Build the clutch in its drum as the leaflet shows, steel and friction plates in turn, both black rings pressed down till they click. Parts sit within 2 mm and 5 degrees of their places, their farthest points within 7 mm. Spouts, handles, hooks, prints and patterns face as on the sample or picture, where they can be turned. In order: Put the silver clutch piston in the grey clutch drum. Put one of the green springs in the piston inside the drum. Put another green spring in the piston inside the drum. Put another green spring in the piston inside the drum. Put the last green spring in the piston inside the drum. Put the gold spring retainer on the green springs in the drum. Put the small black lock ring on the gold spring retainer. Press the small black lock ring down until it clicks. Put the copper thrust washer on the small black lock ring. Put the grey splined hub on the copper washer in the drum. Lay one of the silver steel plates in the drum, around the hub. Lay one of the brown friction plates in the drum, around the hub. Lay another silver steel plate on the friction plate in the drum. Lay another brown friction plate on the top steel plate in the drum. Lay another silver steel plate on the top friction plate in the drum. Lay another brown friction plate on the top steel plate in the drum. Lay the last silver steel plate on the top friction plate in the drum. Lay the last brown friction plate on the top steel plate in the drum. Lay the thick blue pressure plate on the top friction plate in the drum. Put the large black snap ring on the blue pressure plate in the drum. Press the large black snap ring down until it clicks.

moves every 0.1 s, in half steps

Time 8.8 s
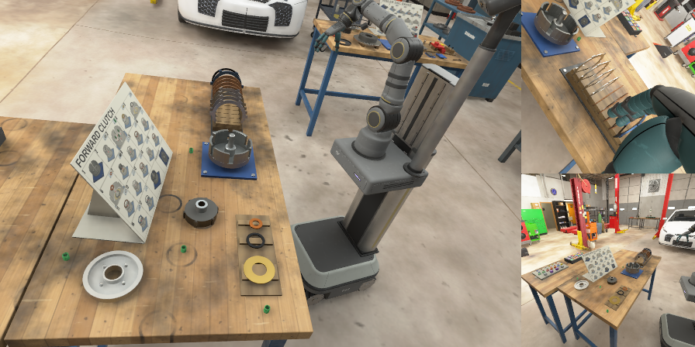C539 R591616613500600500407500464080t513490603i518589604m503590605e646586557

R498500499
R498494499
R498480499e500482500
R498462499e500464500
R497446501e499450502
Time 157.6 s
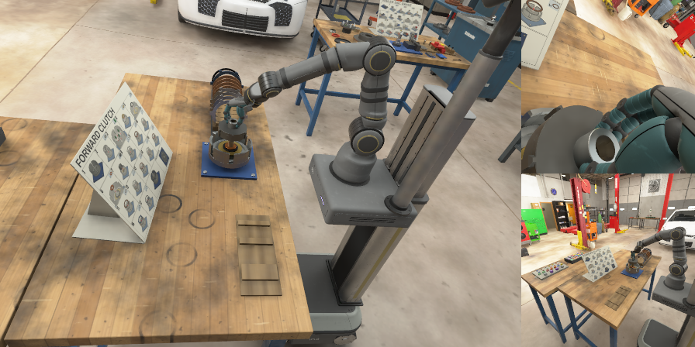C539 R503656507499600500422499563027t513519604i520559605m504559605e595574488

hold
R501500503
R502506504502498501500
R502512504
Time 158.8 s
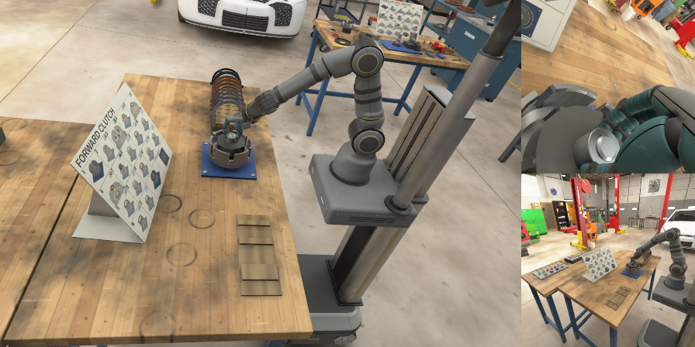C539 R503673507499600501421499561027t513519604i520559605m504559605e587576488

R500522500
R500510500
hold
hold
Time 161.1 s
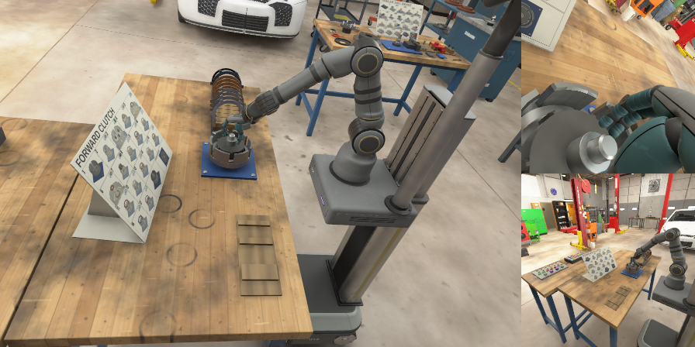C539 R503671507499600501421498561050t513508605i521570606m505571605e587576488

R499410502
R500396500
R498402499
R498424499
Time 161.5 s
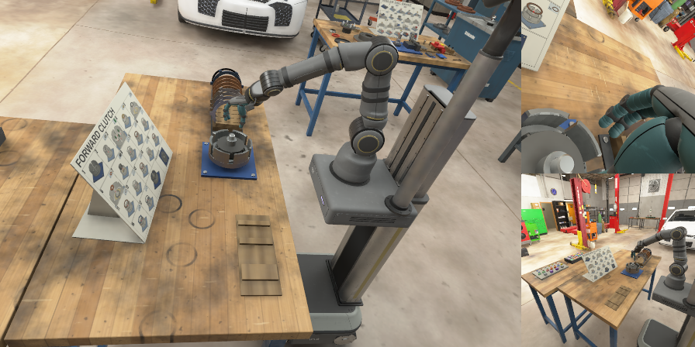C539 R503653507499600501421498561049t513508605i521570606m505571605e596573488

R499454502
R499480502
hold
hold
hold
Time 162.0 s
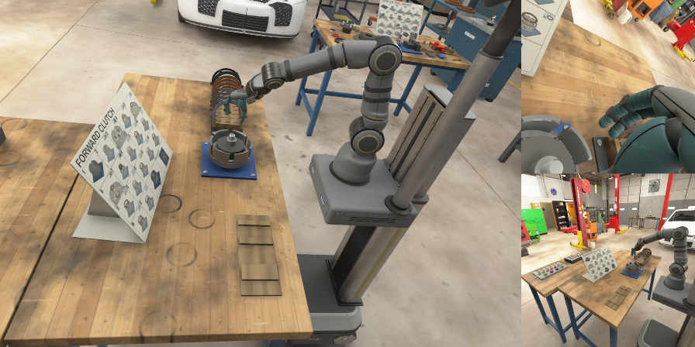C539 R503649507499600501421499561049t513508605i521570606m505571605e598573488

B499495500
B497486500
B494476500
B492466500
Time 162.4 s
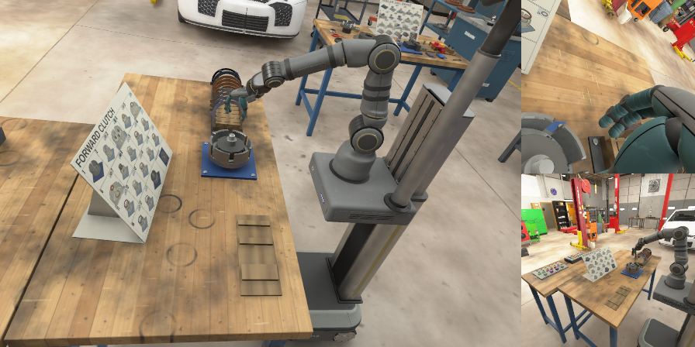C539 R504650512499600501421498561049t513508605i521570606m505571605e599573493

B490457501
B488449501
B487443500
B486437500
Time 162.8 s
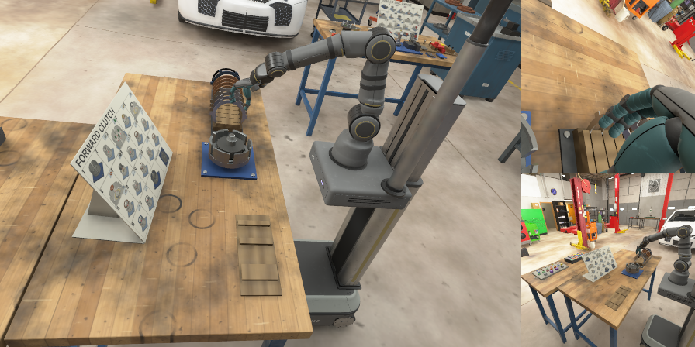C539 R506649532499600501421498561049t513508605i521570606m505571605e602573513

B485433501
B484430501
B483429501
B483430500
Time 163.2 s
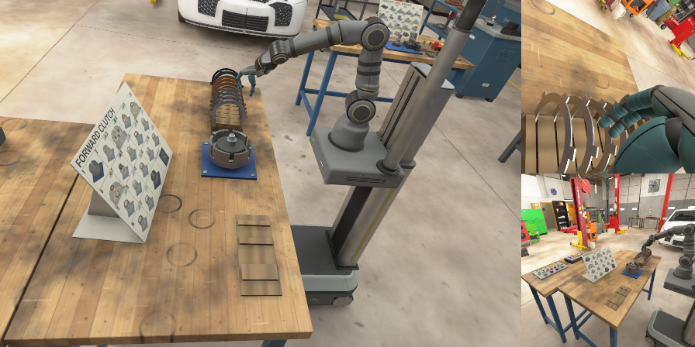C539 R510650561499600501421499561049t513508605i521570606m505571605e605573542

B484433500
B486436500
B487441501
B488448501
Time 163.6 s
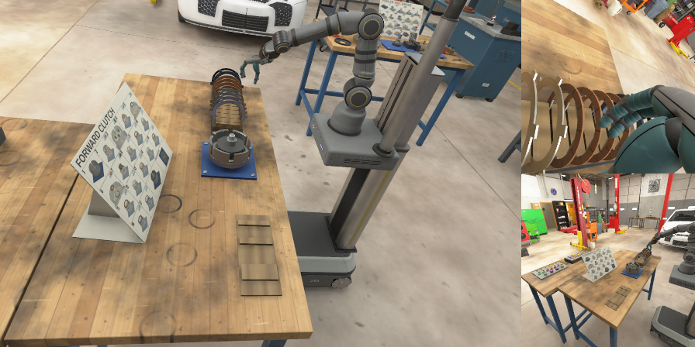C539 R513650588499600501421499561049t513508605i521570606m505571605e608573569

B489456501
B492464500
B494473500
B496484500
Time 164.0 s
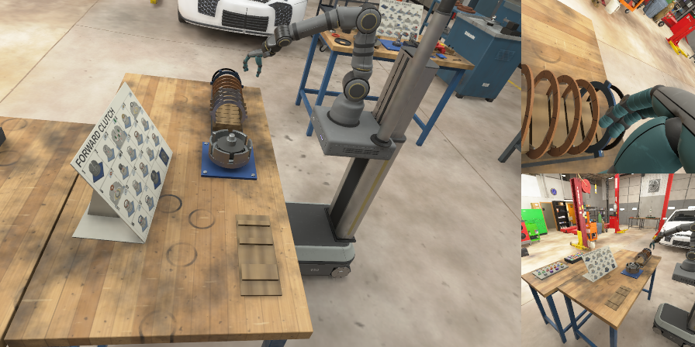C539 R515649604499600501421499561049t513508605i521570606m505571605e610573585

B498493500
hold
hold
hold
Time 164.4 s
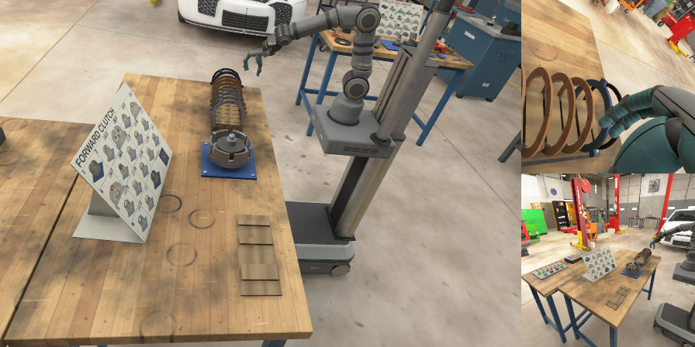C539 R515650605499600501421499561049t513508605i521570606m505571605e611573587

hold
R499498495499504502500t500503500i499497500m500497500
R498498485499508506500t500509500i499491500m500491500
R496496467497516510500t500512500i500489500m500488500
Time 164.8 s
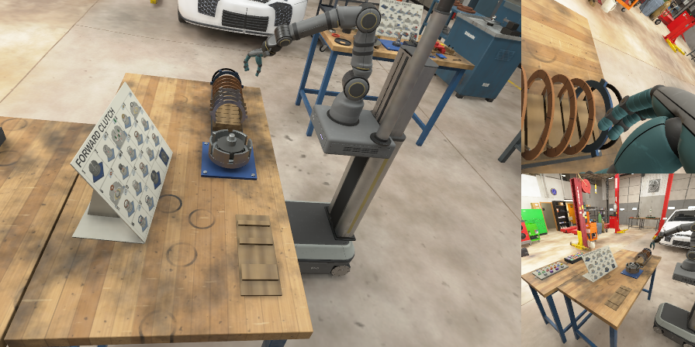C539 R515649604497600501423497563040t513513605i520565606m505566605e611573587

R494496455495522516500t500511500i500488500m500488500
R492494439493530519500t500511500i500494500
R492494432492534521500t500503500i500493500m500494500
R492492428491536523500t500504500m500496500
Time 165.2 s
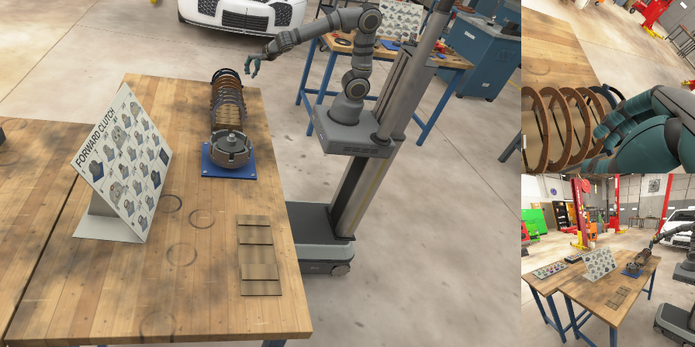C539 R514648593485599498436492577019t513523605i520555606m505555606e611573585

R490492427491538523500t500502499i500497499m500498499
R490492427493538524500t500510497i499495498m500495498
R490494427493538524500t500501500i500499500m500499500
R492494428493536524500t500507498i500496499m500496499
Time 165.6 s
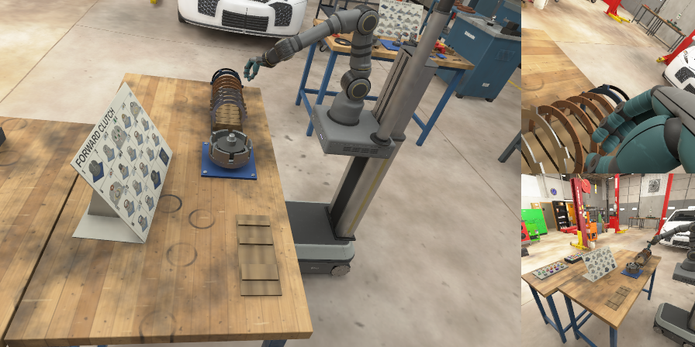C539 R511647580470596499457487589011t513528604i520552605m505552605e607574582

R492494428491536523500t501511496i499494498m500494498
R490494427491536523500t500498501i500502501m500502501
R490498427490536524500i500504501
R490516427493536524500
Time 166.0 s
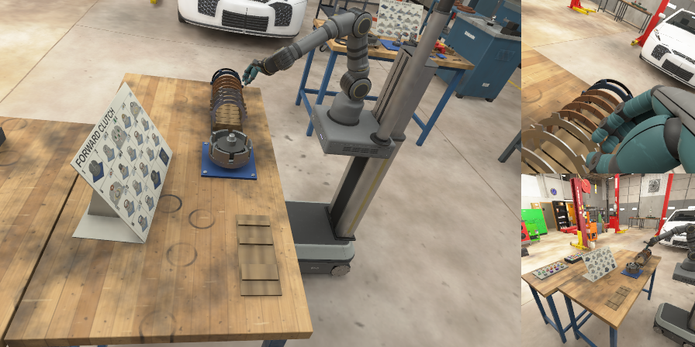C539 R509646567457590502480488597011t513528604i520552605m505552605e600576578

R492538432494534522500
R492564451495524516500
R495580474497514510500
R500574493
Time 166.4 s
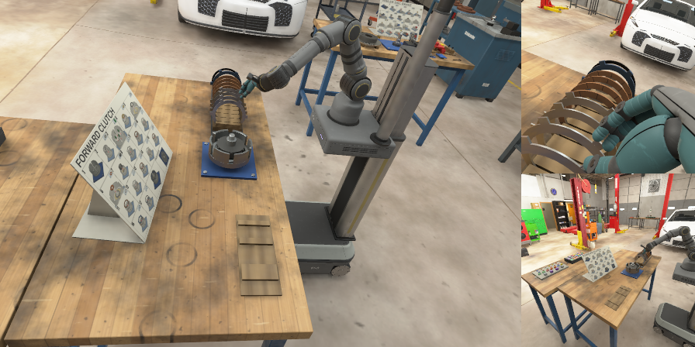C539 R508657558449586507495489599014t513526605i520553605m505553606e591582571

R500554500
R501526503
hold
hold
R499500502
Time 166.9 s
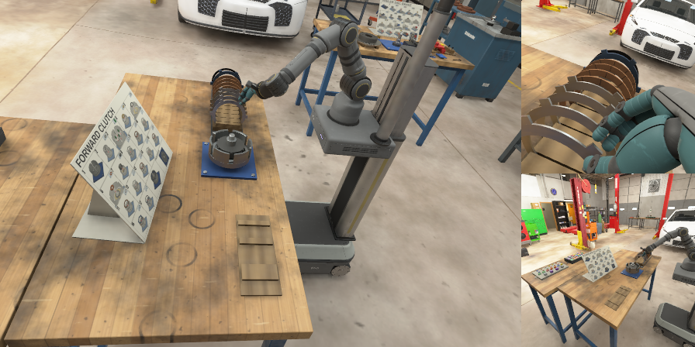C539 R508662558449586507495489599014t513526605i520553605m505553606e588584569

hold
Rt500501500i500498500m500498500
R495506501t500506499i500499500m500497499
R489514503t500501500m500498500
R485522502i500499500
R485524502
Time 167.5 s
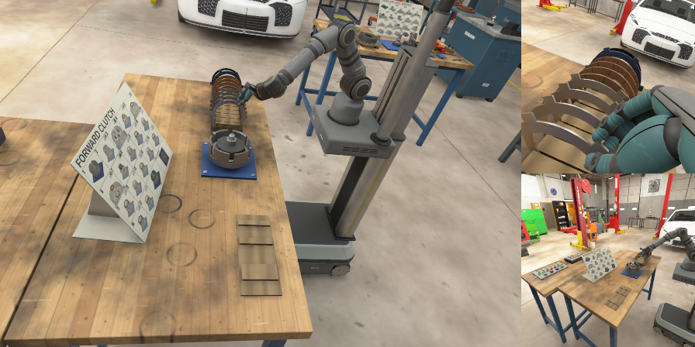C539 R507664558449586507495489599010t513528604i520552605m505551605e587586569

R489516503
hold
hold
hold
Rt500507500i498495500m498494500
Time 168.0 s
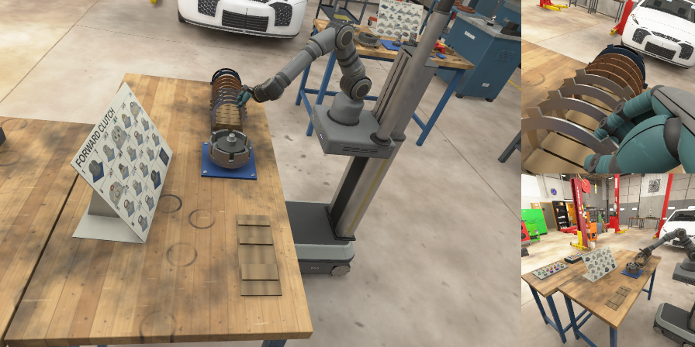C539 R505667559449586507495489599011t513527604i520551605m505551606e585587568

Rt501512498i498490496m498490495
Ri498490496m499490495
Rt501508498i499492497m500493496
Rt502513495i499491495m501491494
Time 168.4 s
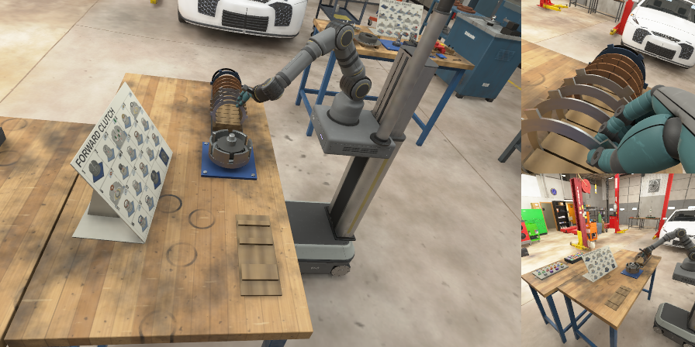C539 R505667559449586507495489599000t513533604i518544603m504544603e585587568

Rt503517493i499491495
Rt503519491m500491494
Rt502520491
Ri500491496
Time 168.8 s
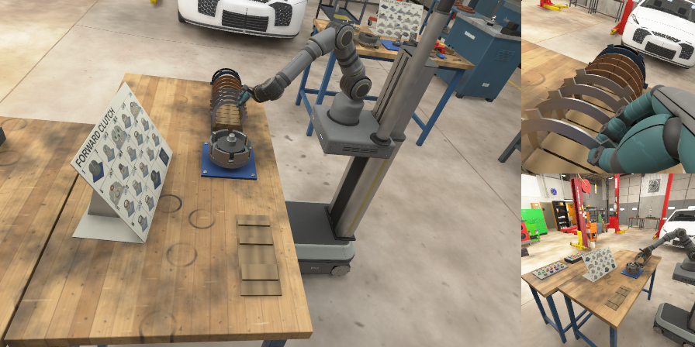C539 R505667559449586507495489599000t513534604i517544603m502544602e585587568

Rt503519491
hold
hold
R500490504
R499476506
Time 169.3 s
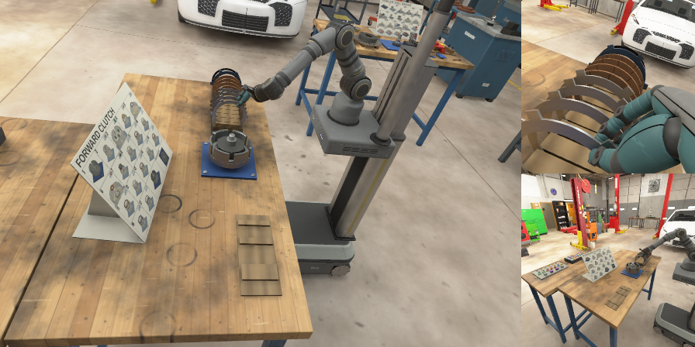C539 R505666559449586507495489599000t512534604i518544603m501544602e585587568

R499452506
R501432503
R502412489
R504404477
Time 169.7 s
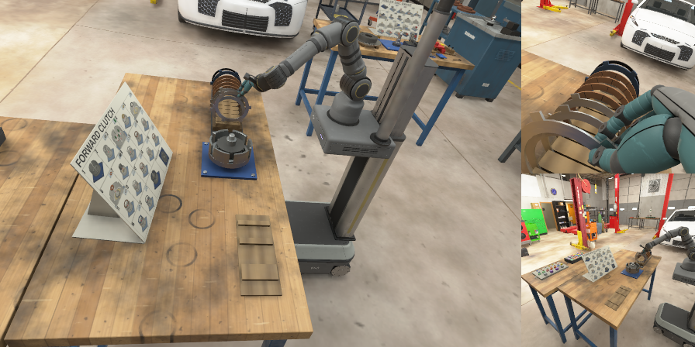C539 R505654558449586507495489599000t513534604i518544603m502542601e589584570

R503392472
R504388474502498501500i499492496
R505400468511492502500
R509422457521482503500
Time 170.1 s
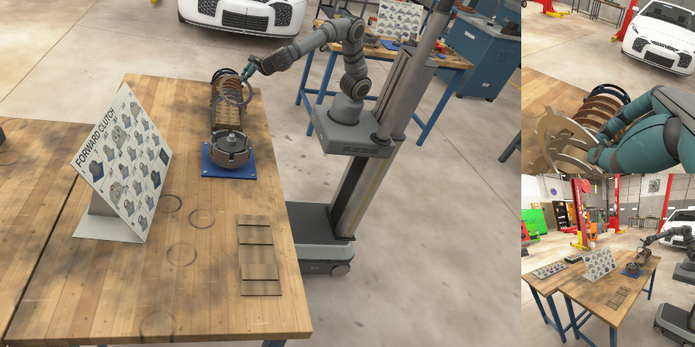C539 R506635553449586508492486599000t514534604i517545603m502541601e594581571

R511454446529476506500i500491496
R511480442534472506500t501519491
R511500442534472506500
R511508442534472506500
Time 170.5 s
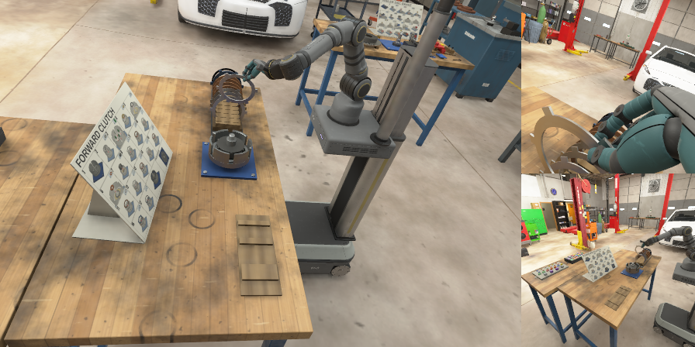C539 R508631542444581516477466591000t514534604i519545603m502541601e595581567

R511512442534470506500e493512477
R513512443534470506500
R512512444534472506500
R513512443534472506500
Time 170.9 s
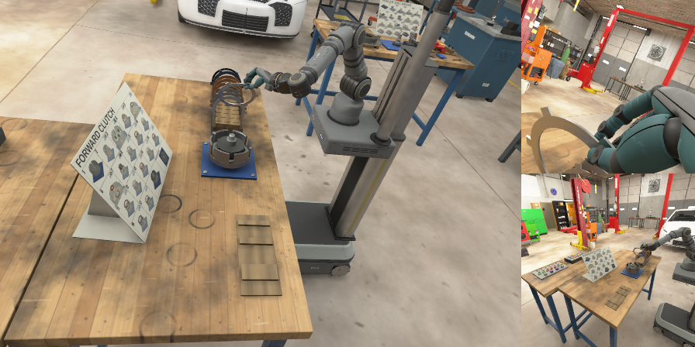C539 R510633532438575522463447577000t514534604i519545603m502541601e594584562

R511514442534472506500
R513512443534472506500
R512512444534472506500
R512512444534470506500
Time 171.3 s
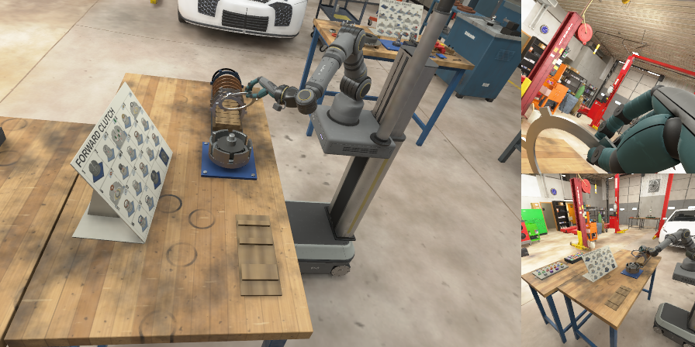C539 R512635521432568526454432556000t514534604i519545603m502541601e594586557

R512512444534470506500
R512512444534470506500
R512512444534472506500
R512514444534472506500
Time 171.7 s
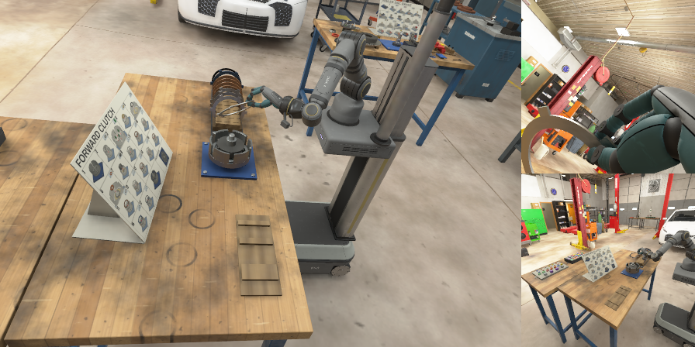C539 R514638511425560527448420532000t514534604i519545603m502541601e594589553

R511520446533472508500
R512530449533474511500
R508552463530480516500
R505568475525486520500
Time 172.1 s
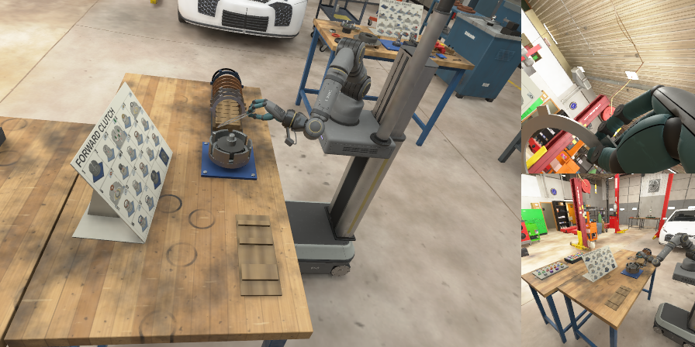C539 R516644502417549527451413507000t514534604i519545603m502541601e594593547

R500566488515492518500
R498550499508498514500
R499526502
hold
